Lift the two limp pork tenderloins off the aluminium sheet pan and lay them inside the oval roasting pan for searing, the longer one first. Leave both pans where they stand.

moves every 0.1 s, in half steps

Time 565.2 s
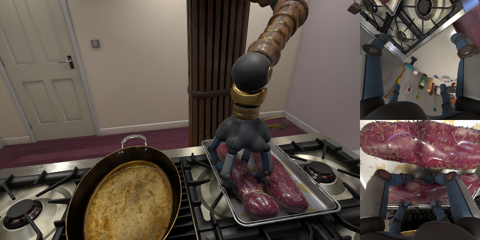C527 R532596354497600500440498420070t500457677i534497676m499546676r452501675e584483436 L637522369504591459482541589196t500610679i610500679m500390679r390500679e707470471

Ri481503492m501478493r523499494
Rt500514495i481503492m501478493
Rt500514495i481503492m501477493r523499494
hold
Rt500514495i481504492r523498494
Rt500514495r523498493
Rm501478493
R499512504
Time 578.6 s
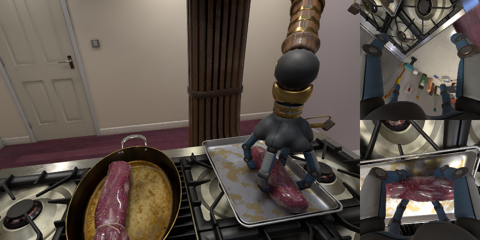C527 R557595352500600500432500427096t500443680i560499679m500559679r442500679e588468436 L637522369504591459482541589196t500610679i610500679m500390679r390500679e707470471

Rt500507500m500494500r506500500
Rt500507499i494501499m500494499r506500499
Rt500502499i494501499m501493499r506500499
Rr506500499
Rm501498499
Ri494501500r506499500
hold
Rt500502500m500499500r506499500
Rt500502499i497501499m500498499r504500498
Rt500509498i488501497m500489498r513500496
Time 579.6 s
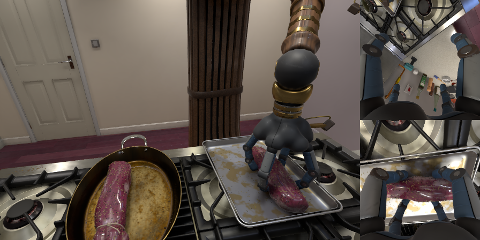C527 R557595352500600500432500427095t500444679i557499680m499559679r446500680e588468436 L637522369504591459482541589196t500610679i610500679m500390679r390500679e707470471

Rt500515496i479501494m501479495r521500493
Rt500518495i475501492m501475493r525499492
Rt500516495i477501493m501477494r523499493
Rt500515495i479501493m501480494r521499493
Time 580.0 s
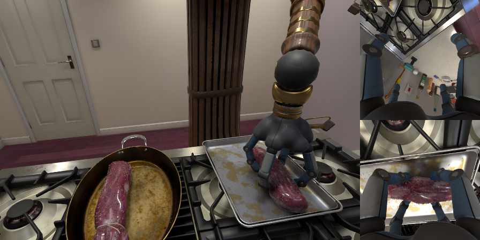C527 R557595352500600500432500427076t500453677i548499677m499549677r455501677e588468435 L637522369504591459482541589196t500610679i610500679m500390679r390500679e707470471

Rt500514496i480501494m501481495r520499494
Ri480501494
Rt500513496
Rt500513496i480502494m502482494r520498493
Rm502482494
Rt500513496
Ri480502494m502481494
R496496503r520497493
Rt500513496i480502493
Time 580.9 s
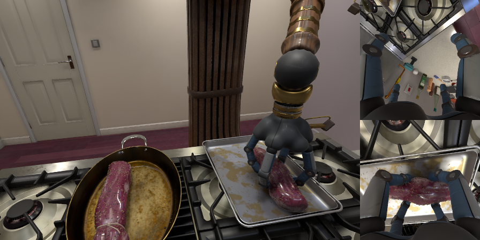C527 R557595352500600500432500427066t500458678i544498678m498544677r460503677e588468436 L637522369504591459482541589196t500610679i610500679m500390679r390500679e707470471

hold
Ri480502493m502482494r520497493
Rt500513496m502481494
R498494502i479502493
R498484502t500514495r520497492
R498472502m502481493r521497492
R496464501t500514495i479502492
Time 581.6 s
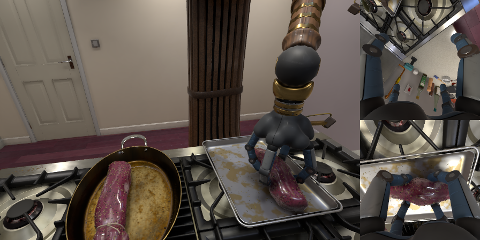C527 R557592352500600499432500427065t500459678i542498678m497543677r461503678e589466436 L637522369504591459482541589196t500610679i610500679m500390679r390500679e707470471

R496458501
R496438501m503481493e504466499
R494422501r520496492e504454499
R492418502e502456502 Le495502495
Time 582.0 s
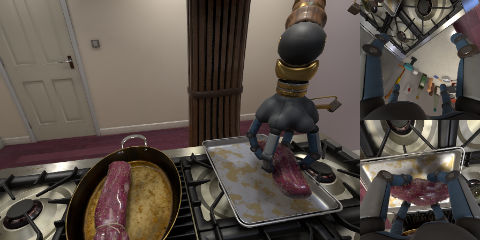C527 R557580352500600499432500427063t500460678i542497678m497542677r462504677e591458437 L637522369504591459482541589196t500610679i610500679m500390679r390500679e707470471

R490424502e502462500
R490442500t500513495r520496492e497476496
R490460500e495484495
R492480502
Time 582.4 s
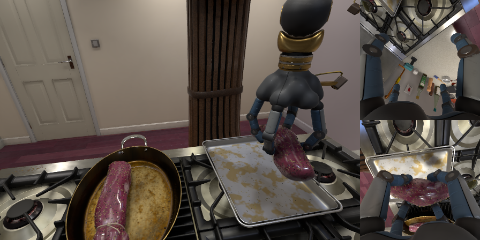C527 R555568352500600499432500427062t500460678i542497678m497542677r462504677e592450439 L637522369504591459482541589196t500610679i610500679m500390679r390500679e707470471

R496490501
hold
Rt500513495
hold
Ri479503492r520496492
Rt500513495
